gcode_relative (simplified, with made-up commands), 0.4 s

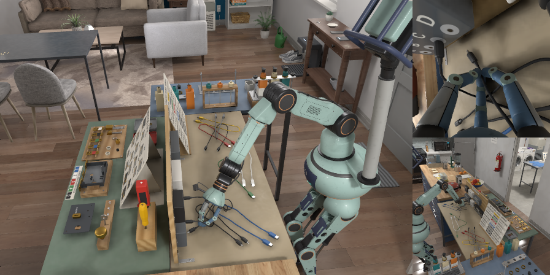R 631 272 876, 53 48 -69, -51 -47 -72, 0, tips 0 -8 148, 9 4 147, -6 3 147. Base. Camera 706 1237 1965, -9 -82 -57, -99 12 -2

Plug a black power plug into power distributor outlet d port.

G91 G1 X-1.9 Y-5.3 Z1.4 A0.0 B0.0 C0.0 S0.7
